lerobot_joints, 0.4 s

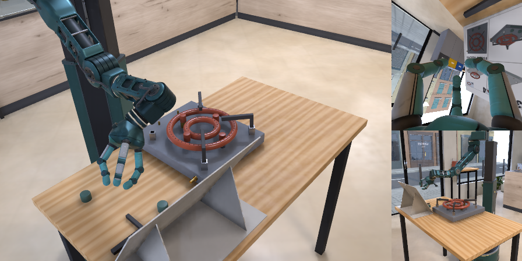R joints -63 45 52 -59 -110 -18, 501 407 198, 80 3 -60, 4 100 9, 39, tips 0 -28 152, 24 14 152, -23 13 152. Torso joints 751. Base. Camera 1081 810 809, -78 -25 -57, -28 96 -5
{"j1.pos": -63.0, "j2.pos": 44.6, "j3.pos": 52.2, "j4.pos": -59.1, "j5.pos": -110.3, "j6.pos": -17.6, "grip.pos": 26, "thumb_x.pos": 0.0, "thumb_y.pos": -28.2, "thumb_z.pos": 152.2, "index_x.pos": 23.9, "index_y.pos": 13.8, "index_z.pos": 152.1, "middle_x.pos": -23.4, "middle_y.pos": 13.5, "middle_z.pos": 152.5, "t1.pos": 750.8, "forward.pos": 0.0, "left.pos": 0.0, "turn_left.pos": 0.0}

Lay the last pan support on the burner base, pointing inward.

{"j1.pos": -63.2, "j2.pos": 44.0, "j3.pos": 53.6, "j4.pos": -59.4, "j5.pos": -110.3, "j6.pos": -18.3, "grip.pos": 26, "thumb_x.pos": 0.0, "thumb_y.pos": -28.6, "thumb_z.pos": 152.3, "index_x.pos": 23.4, "index_y.pos": 13.6, "index_z.pos": 152.2, "middle_x.pos": -23.6, "middle_y.pos": 13.7, "middle_z.pos": 152.6, "t1.pos": 750.8, "forward.pos": 60.3, "left.pos": 5.6, "turn_left.pos": 11.1}
